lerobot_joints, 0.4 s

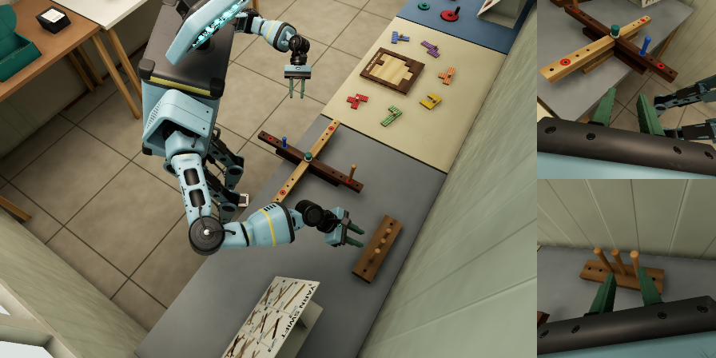R joints 68 71 -62 100 -149 42 59, 604 -471 166, 82 -12 -57, -14 -99 0, 34. L joints 40 57 -34 118 -76 61 -58, 380 162 143, 0 -83 -55, -100 0 0, 34. Torso joints 469. Base. Camera 382 -891 1240, -7 50 -86, 100 8 -4
{"right_j1.pos": 68.0, "right_j2.pos": 71.1, "right_j3.pos": -61.9, "right_j4.pos": 100.1, "right_j5.pos": -149.3, "right_j6.pos": 41.6, "right_j7.pos": 58.7, "right_grip.pos": 30, "left_j1.pos": 39.7, "left_j2.pos": 56.8, "left_j3.pos": -34.0, "left_j4.pos": 118.0, "left_j5.pos": -75.8, "left_j6.pos": 61.1, "left_j7.pos": -57.8, "left_grip.pos": 31, "t1.pos": 469.4, "forward.pos": 0.0, "left.pos": 0.0, "turn_left.pos": 0.0}

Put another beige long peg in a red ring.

{"right_j1.pos": 69.0, "right_j2.pos": 70.3, "right_j3.pos": -61.2, "right_j4.pos": 97.3, "right_j5.pos": -148.0, "right_j6.pos": 42.6, "right_j7.pos": 57.6, "right_grip.pos": 30, "left_j1.pos": 39.7, "left_j2.pos": 56.8, "left_j3.pos": -34.0, "left_j4.pos": 118.0, "left_j5.pos": -75.7, "left_j6.pos": 61.1, "left_j7.pos": -57.9, "left_grip.pos": 31, "t1.pos": 469.4, "forward.pos": 0.0, "left.pos": 0.0, "turn_left.pos": 0.0}
